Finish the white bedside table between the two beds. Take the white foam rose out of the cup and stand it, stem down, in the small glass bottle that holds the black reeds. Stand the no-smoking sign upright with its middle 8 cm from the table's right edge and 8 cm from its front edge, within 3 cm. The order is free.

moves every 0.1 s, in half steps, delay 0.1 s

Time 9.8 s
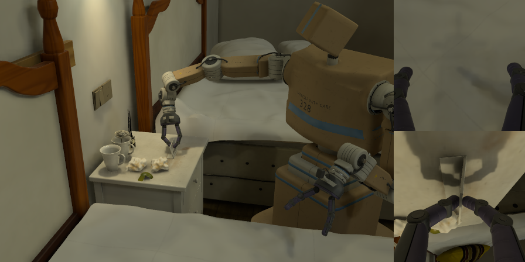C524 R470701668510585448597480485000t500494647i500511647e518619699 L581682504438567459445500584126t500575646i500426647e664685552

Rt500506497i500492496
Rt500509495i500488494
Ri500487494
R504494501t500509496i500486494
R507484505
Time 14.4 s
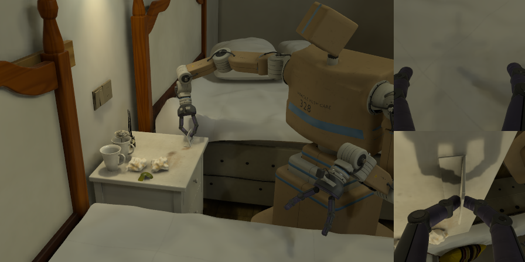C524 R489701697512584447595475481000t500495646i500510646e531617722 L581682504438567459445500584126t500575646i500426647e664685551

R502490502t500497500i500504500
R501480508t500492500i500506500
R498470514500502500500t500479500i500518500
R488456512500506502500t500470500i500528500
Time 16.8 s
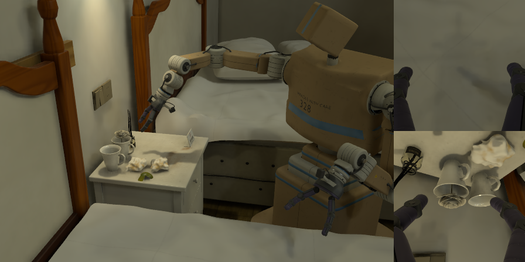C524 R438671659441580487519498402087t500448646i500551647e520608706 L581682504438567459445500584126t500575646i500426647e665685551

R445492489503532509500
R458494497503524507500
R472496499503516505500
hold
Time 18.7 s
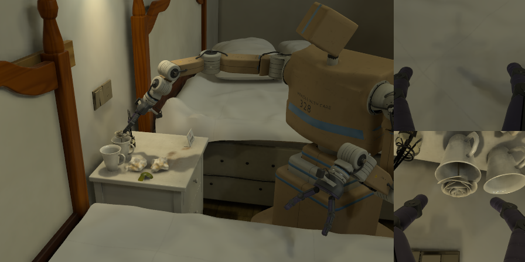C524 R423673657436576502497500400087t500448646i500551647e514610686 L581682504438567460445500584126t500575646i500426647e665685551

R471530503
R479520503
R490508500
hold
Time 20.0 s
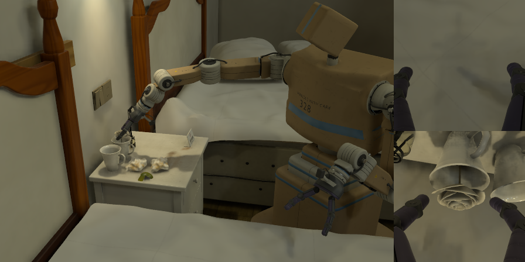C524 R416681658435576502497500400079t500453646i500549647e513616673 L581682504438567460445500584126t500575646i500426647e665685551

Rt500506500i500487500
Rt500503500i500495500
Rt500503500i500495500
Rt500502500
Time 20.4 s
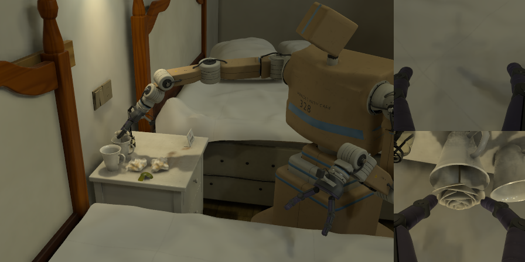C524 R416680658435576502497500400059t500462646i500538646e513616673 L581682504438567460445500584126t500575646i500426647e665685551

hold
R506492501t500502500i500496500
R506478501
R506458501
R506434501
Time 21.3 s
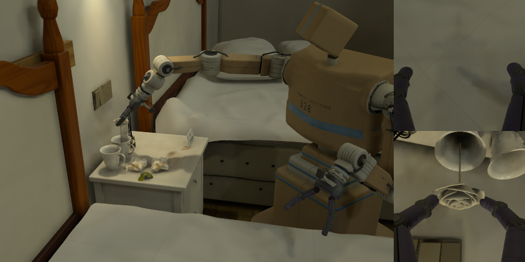C524 R417663658435576502497500400056t500464646i500536647e513606676 L581682504438567459445500584126t500575646i500426647e665685551

R525468522503526509500e504482523
R528496527502534511500e501498520 Le498500502
R530506529502536511500
R531510534500536510500
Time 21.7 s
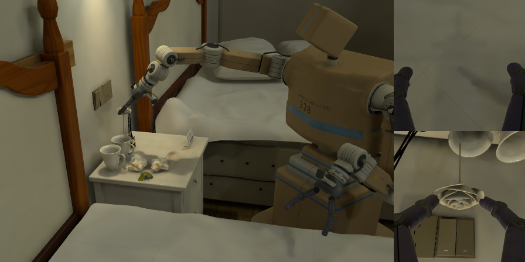C524 R420655663433573513482500402056t500464646i500536647e514601681 L581682504438567460445500584126t500575646i500426647e664686551

R531516534502534511500
R528512529502532511500
R524508524503528509500
R519506519501522506500
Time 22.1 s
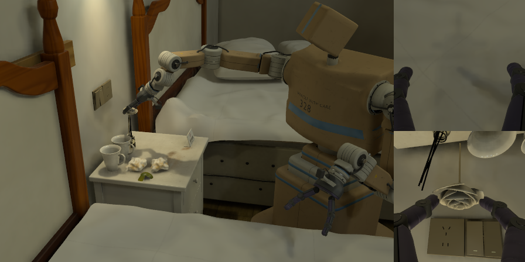C524 R426658670432567530458499409055t500464646i500536647e514603684 L581682504438567460445500584126t500575646i500426647e665685552

R514504513501516504500
R509500508t500503499i500496499
hold
hold
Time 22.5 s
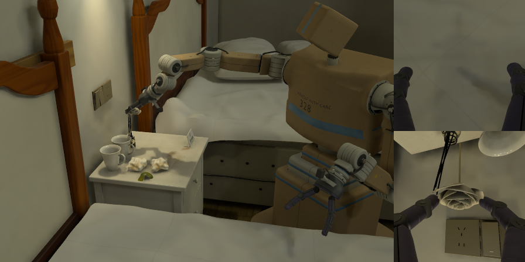C524 R429659673434565538448498415055t500464646i500536647e514605682 L581682504438567460445500584126t500575646i500426647e665685552

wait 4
R502496500
hold
hold
hold
R498504514498500502500
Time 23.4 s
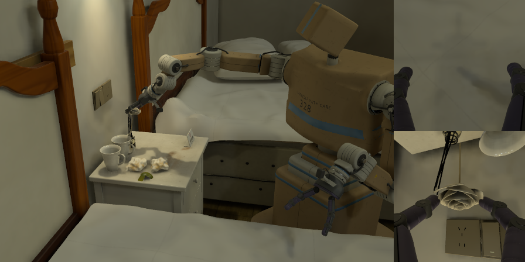C524 R428659674434565539448498415054t500465646i500535647e514605682 L581682504438567460445500584126t500575646i500426647e665685552

R493512527
R492518535498500502500
R491516529
R495516519
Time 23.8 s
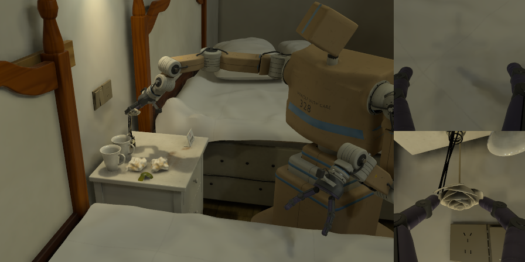C524 R427663679434565538448496415054t500465646i500535647e514607685 L581682504438567460445500584126t500575646i500426647e665685552

R499518508
R500520502
R498522502
R498526502
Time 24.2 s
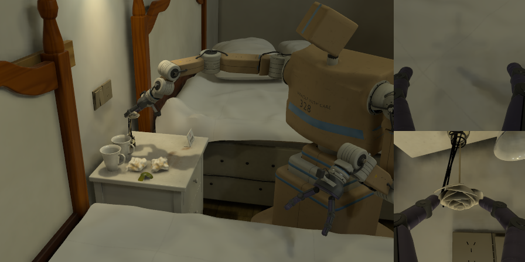C524 R425667681434565538448496415053t500465646i500535647e514609687 L581682504438567460445500584126t500575646i500426647e665685552

R498530502
R498530502
R498530502
R498528502
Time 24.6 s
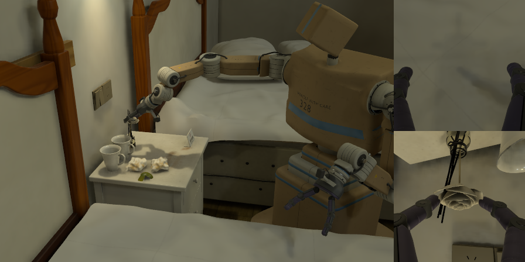C524 R424675681434565538447496415053t500465646i500535646e514613686 L581682504438567460445500584126t500575646i500426647e664685552

R500524502
R502514502
hold
hold
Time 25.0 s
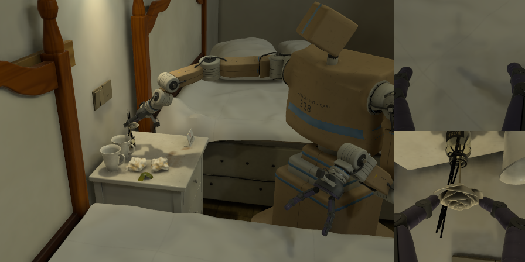C524 R423679682434565538448496415053t500465646i500535646e514616684 L581682504438567460445500584126t500575646i500426647e665685552

hold
R504494499t500501500i500498500
Rt500499500i500500501
R507492497t500498500i500502500
R509490497t500496500i500504500
R513486494t500490500i500510499
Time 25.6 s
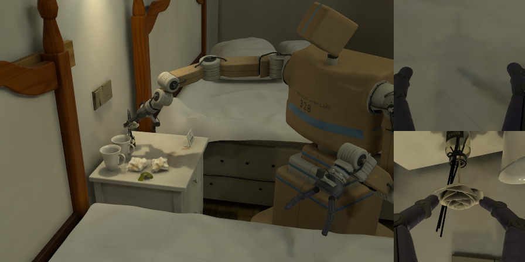C524 R424679681434565538448496415056t500464646i500536647e514616685 L581682504438567460445500584126t500575646i500426647e665685552

R520480491t500483501i500517500
R534466481i500515500e501480508
R547456473t500491500e500474510
R560448468e501476506
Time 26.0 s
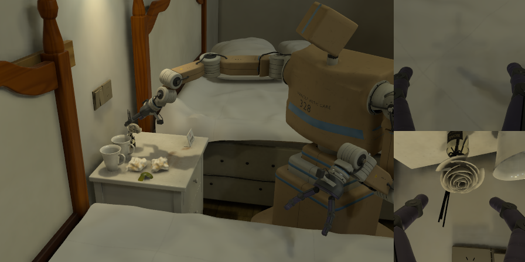C524 R429674678433565537448496415088t500447647i500552647e514613687 L581682504438567459445500584126t500575646i500426647e665685552

R567448465e500476498 Le498502498
R563454464500500500500e498462488
R556464469e500442474
R542472477e502434466
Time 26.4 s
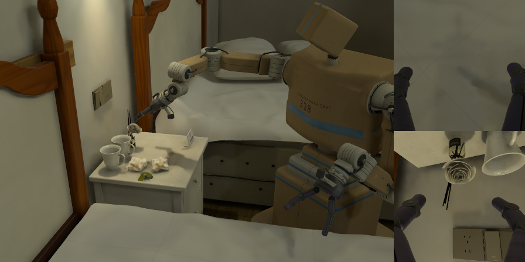C524 R441665671433564536449495414092t500445646i500554647e515607689 L581682504438567460445500584126t500575646i500426647e665685551

R533478487e505448472
R519488495e502470478
Re500490488
R504494499
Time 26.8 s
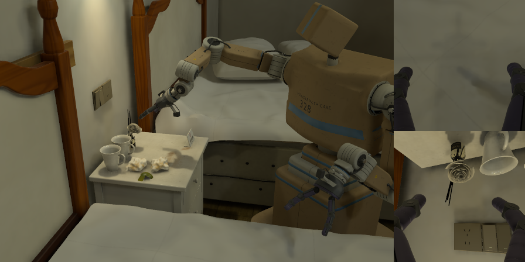C524 R446662669433564537448495414092t500445646i500554647e516596685 L581682504438567460445500584126t500575646i500426647e664685551

hold
hold
hold
hold
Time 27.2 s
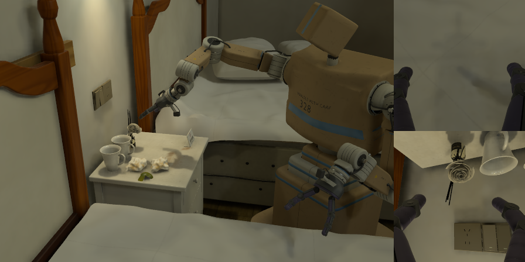C524 R447662668433565537448495415092t500445646i500554647e516596685 L581682504438567459445500584126t500575646i500426647e664685551

R502496500
hold
hold
hold
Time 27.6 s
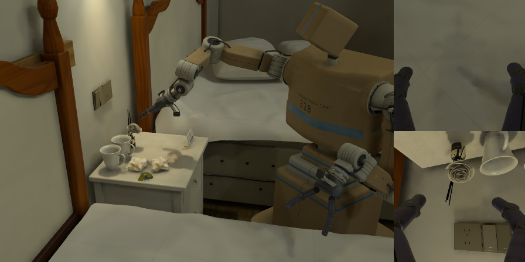C524 R447662668433565537448496415092t500445646i500554647e516596685 L581682504438567460445500584126t500575646i500426647e664685551

hold
hold
hold
hold
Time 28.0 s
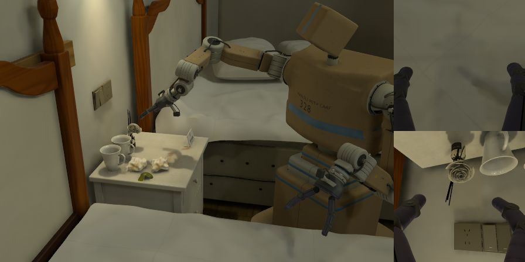C524 R447662668433565537448496415092t500445646i500554647e516596685 L581682504438567460445500584126t500575646i500426647e664685551

done
